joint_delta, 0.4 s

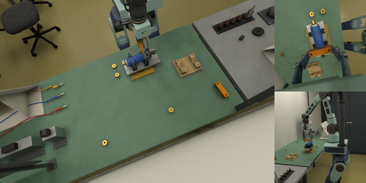R joints 12 8 -2 127 1 45 -103, 376 -78 163, 0 1 -100, -100 0 0, 85. Torso joints 389. Base. Camera 832 -214 789, -37 4 -93, 36 93 -11

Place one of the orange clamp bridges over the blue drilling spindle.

R500512501507500481500490 B500500500
